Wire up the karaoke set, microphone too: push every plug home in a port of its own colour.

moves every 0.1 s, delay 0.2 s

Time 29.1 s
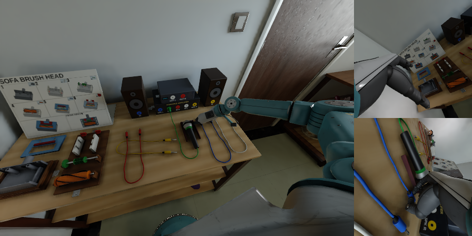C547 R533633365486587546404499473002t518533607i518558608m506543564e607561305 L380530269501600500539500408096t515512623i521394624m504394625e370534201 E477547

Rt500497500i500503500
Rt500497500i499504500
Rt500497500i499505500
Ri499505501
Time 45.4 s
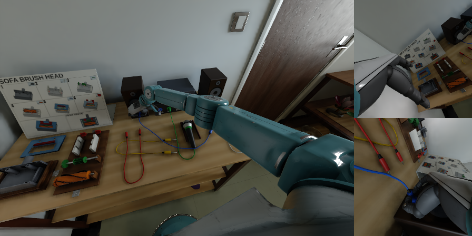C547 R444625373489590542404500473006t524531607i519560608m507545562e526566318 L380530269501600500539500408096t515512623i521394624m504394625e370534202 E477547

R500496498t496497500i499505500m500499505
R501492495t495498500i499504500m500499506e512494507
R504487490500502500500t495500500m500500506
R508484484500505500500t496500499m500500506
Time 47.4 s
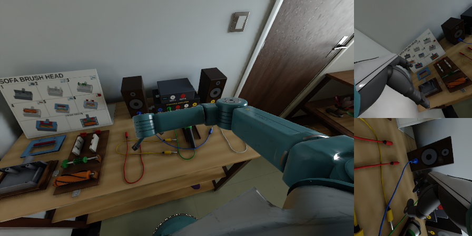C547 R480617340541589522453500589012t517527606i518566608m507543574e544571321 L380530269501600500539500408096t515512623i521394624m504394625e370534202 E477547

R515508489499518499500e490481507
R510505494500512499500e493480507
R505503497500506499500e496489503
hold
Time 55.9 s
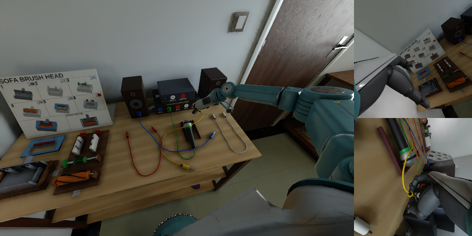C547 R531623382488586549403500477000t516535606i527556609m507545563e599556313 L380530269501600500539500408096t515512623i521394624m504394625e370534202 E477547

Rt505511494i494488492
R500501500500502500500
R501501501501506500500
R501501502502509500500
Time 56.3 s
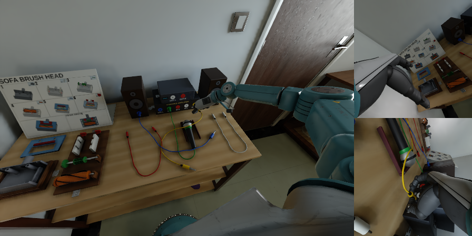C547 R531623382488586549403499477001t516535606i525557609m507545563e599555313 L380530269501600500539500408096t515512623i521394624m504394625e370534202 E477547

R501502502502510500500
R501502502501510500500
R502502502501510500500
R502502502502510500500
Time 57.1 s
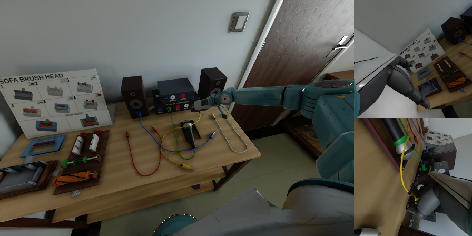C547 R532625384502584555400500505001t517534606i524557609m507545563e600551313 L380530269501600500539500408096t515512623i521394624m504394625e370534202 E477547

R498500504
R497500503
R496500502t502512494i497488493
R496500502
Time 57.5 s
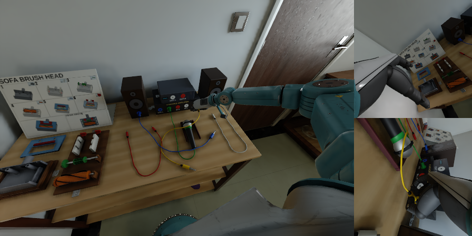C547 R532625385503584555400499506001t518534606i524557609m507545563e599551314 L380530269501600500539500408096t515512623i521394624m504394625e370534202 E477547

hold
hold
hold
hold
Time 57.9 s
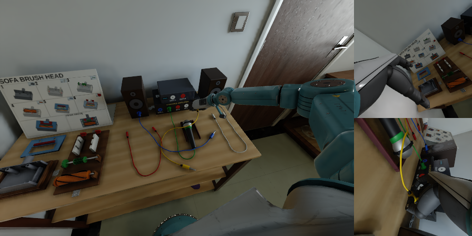C547 R531625385503584554400499506002t518534606i522558609m507545563e598551315 L380529269501600500539500408096t515512623i521394624m504394625e370534202 E477547

R501499499
R501499497t500512493
R501498497e501495500
R501496499
R501496501
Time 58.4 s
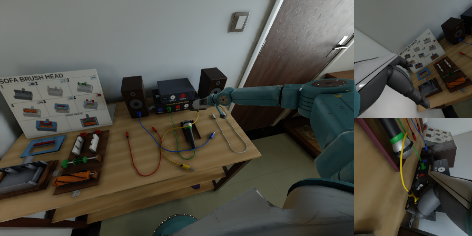C547 R531625385503584555400499506002t517534606i522557609m507545563e599551314 L380530269501600500539500408096t515512623i521394624m504394625e370534202 E477547

R500499503
R499501504
R498501504
R498501505
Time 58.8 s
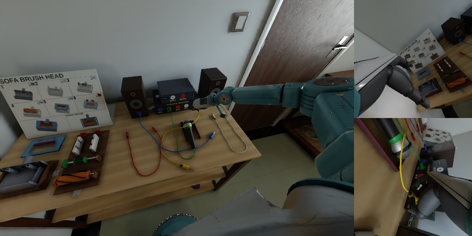C547 R531624385503584555400499506002t516535606i522557609m507545563e599550315 L380530269501600500539500408096t515512623i521394624m504394625e370534202 E477547

R498501506
R498500505500500500500
Rt500511494
hold
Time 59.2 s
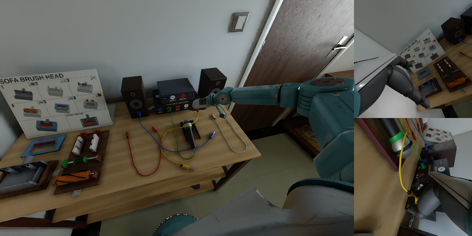C547 R531625386503584554400499506002t517534606i522557609m507545563e598551315 L380530269501600500539500408096t515512623i521394624m504394625e370534202 E477547

hold
R501498499
R502498495500499500500
R501501495497498499500
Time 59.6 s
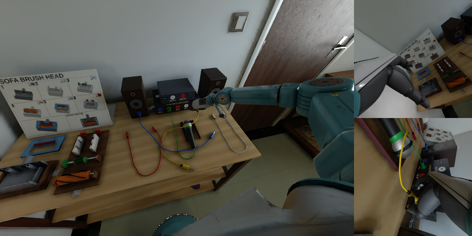C547 R531625386503584554400500506002t517534606i522557609m507545563e598551316 L380530269501600500539500408096t515512623i521394624m504394625e370534202 E477547

R499503498493496498500
R498503500491494497500
R498503501491494497500
R498502501491495498500
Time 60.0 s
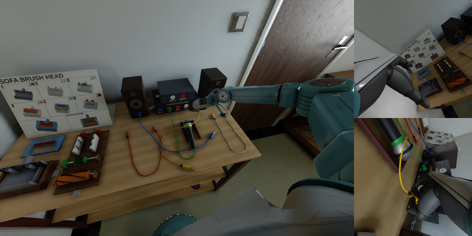C547 R531626384502587549400502502001t515535606i522557609m507545563e598551315 L380530269501600500539500408096t515512623i521394624m504394625e370534202 E477547

R498503501491495498500t501510495
R498502502
R498500503
R500499504500500500500
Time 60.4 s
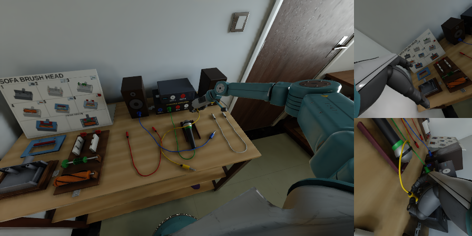C547 R530627384502593538400505494001t514535606i522557609m507545563e593553318 L380530269501600500539500408096t515512623i521394624m504394625e370534201 E477547

R500498505
R500497506
R500496507
hold
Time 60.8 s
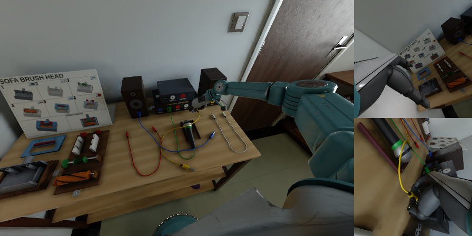C547 R530627385502593536400505493001t514535606i522557609m507545563e592554319 L380530269501600500539500408096t515512623i521394624m504394625e370534202 E477547

hold
hold
R501499498e502495500
R502499494
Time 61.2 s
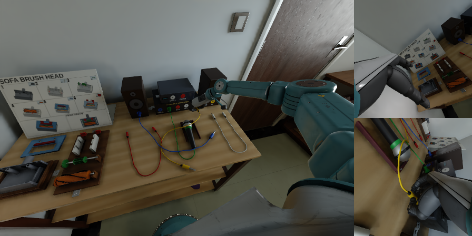C547 R530626385502593537400505493001t513535605i522557609m507545563e591554319 L380530269501600500539500408096t515512623i521394624m504394625e370534202 E477547

R504499495501504500500
R505498499502506500500
R503498502502504500500
R501499504501502500500
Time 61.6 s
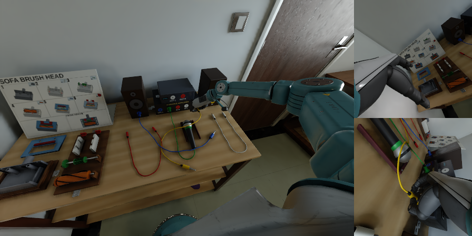C547 R531626384503592538400505497001t513535605i522557609m507545563e593552318 L380530270501600500539500408096t515512623i521394624m504394625e370534201 E477547

R499500504
R497501503
R497501503
R497501503
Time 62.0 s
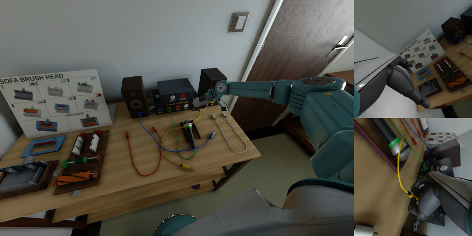C547 R531625385504592539400505500001t513535605i522557609m507545563e594551318 L380530270501600500539500408096t515512623i521394624m504394625e370534201 E477547

hold
R499500500
hold
hold
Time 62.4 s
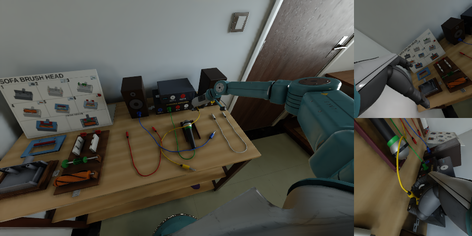C547 R530626386504592539400505500001t513535606i522557609m507545563e592552318 L380530270501600500539500408096t515512623i521394624m504394625e370534201 E477547

R499500503t503513493i500486491
R498500507501500500500t505521487i501478484m500500501
R498500509t507526482i504473477
R498498510502500501500i507472474m500501500
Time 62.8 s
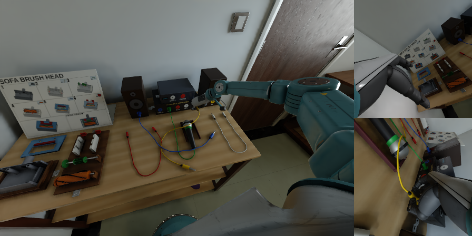C547 R530626387504592539400505500001t512535605i519558610m507545563e592552319 L380530270501600500539500408096t515512623i521394624m504394625e370534201 E477547

R497498510502500501500
R497498510502500500500m500500499
R497497512502500500500
R497497514503500501500
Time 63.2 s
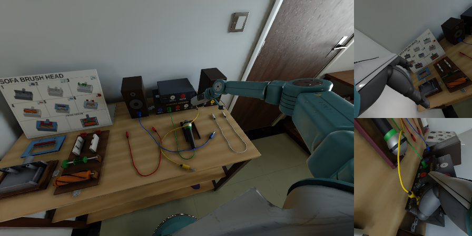C547 R529626390504591540400505499001t512536605i519557610m507545563e590554320 L380530270501600500539500408096t515512623i521394624m504394625e370534202 E477547

R497497514
R497497512502500501500
Rt509526481i506473476
R498497511
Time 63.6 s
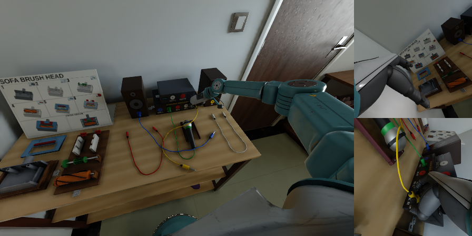C547 R529626393503591542400504499000t512536605i519557610m506545562e587555321 L380530270501600500539500408096t515512623i521394624m504394625e370534202 E477547

hold
hold
hold
hold
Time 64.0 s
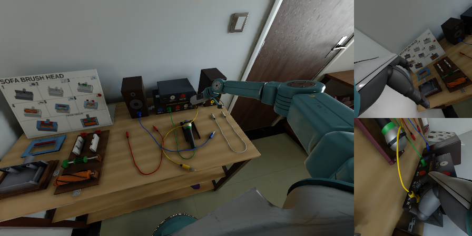C547 R529627393503590543400504498000t512536605i519557610m506545562e587555321 L380530270501600500539500408096t515512623i521394624m504394625e370534202 E477547

hold
hold
hold
R499498505
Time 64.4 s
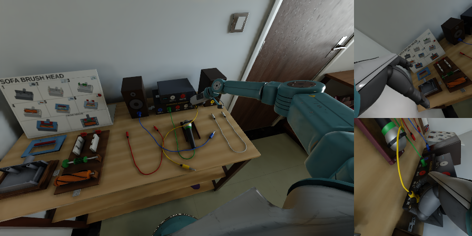C547 R529627393503590543400504498000t512536605i519557610m506545562e587555321 L380530270501600500539500408096t515512623i521394624m504394625e370534202 E477547

R500499500t507521487i504478483
R500499499t503507496i501491495
Rt500499500i501500500
Rt500498500i500501500
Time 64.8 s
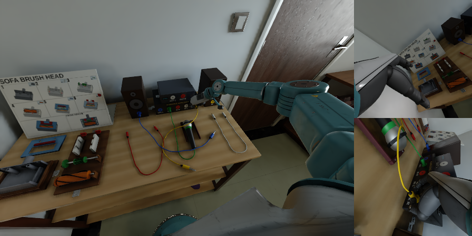C547 R529626392503590544400504499000t512536605i519557610m506545562e589555320 L380530269501600500539500408096t515512623i521394624m504394625e370534201 E477547

Rt500497500i500501500
R500501500t500497500i499502499
Rt501497500i500502499
Ri500502499
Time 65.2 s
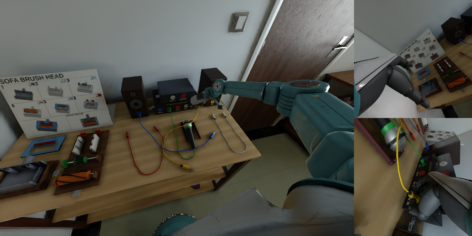C547 R529626392503590543400504499004t512533605i519560610m507545562e589555320 L380530270501600500539500408096t515512623i521394624m504394625e370534201 E477547

R500499500t501498500i500504500m500499501
R501496499t502498500i499504499m500498504
R500492498t504499501m499499509
R497488495500499500500i499501499m499501508e505489499
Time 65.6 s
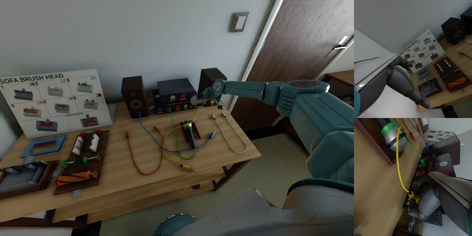C547 R529626392503590543400504499008t513530605i519563609m507544563e589555320 L380530270501600500539500408096t515512623i521394624m504394625e370534201 E477547

R492484490500497501500t503500501m500500507
R483483485500494502500m500500504
R473485480501491502500m500500502
R463490476501488502500
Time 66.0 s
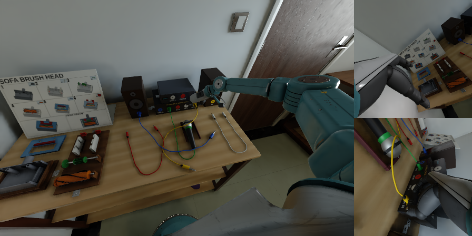C547 R527620389501590544400503496010t517529606i518565608m506543573e591551319 L380530269501600500539500408096t515512623i521394624m504394625e370534201 E477547

R457495473501486501500e487498507
R454499471500485501500e482499509
R453499471501485501500m500500501e480501509
R453501471501485500500e477503509
